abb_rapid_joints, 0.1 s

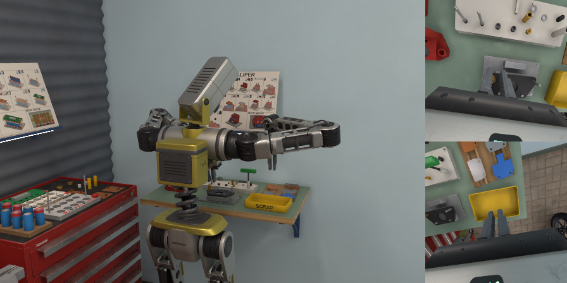R joints 113 70 -100 137 -83 89 -116, 322 -237 181, 14 1 -99, 4 -100 0, 9. L joints 101 28 -110 131 -109 76 -76, 340 69 87, 28 -1 -96, -5 -100 0, 17. Torso joints 475. Base. Camera -1371 -723 651, 89 41 -20, 41 -91 -1
T_ROB_R: MoveAbsJ [112.9,70.0,-100.0,137.2,-83.3,88.7,-115.8], vmax, fine, tool0;
T_ROB_R: g_MoveTo 8.5;
T_ROB_L: MoveAbsJ [101.2,27.8,-110.0,130.9,-108.7,75.6,-76.2], vmax, fine, tool0;
T_ROB_L: g_MoveTo 16.8;
Set_torso [475.1];
Set_base [0.0,0.0,0.0];

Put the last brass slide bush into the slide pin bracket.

T_ROB_R: g_MoveTo 9.3;
T_ROB_L: MoveAbsJ [101.2,28.8,-110.2,122.5,-108.2,68.7,-98.2], vmax, fine, tool0;
Set_base [-0.1,0.0,0.0];
